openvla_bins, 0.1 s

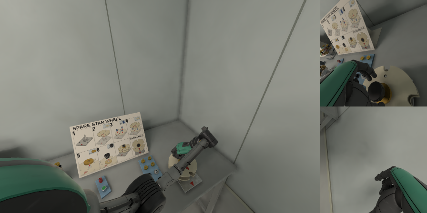R 599 392 -7, 38 84 40, 32 -52 79, 64, tips 15 -7 124, 15 101 125, 6 44 74, -10 41 66, -21 39 60. L 127 292 612, 1 90 44, 90 18 -39, 56, tips 15 -11 124, 24 -82 125, 6 -83 125, -10 -40 66, -21 -39 60. Base. Head 28 25. Camera 1488, -1 -90 -43

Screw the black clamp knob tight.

128 128 128 128 128 128 171 128 128 128 128 128 128 128 128 128 128 128 128 128 128 128 130 128 127 128 131 130 100 128 123 128 128 133 128 128 133 128 128 128 128 128 128 128 128 128 128 128 128
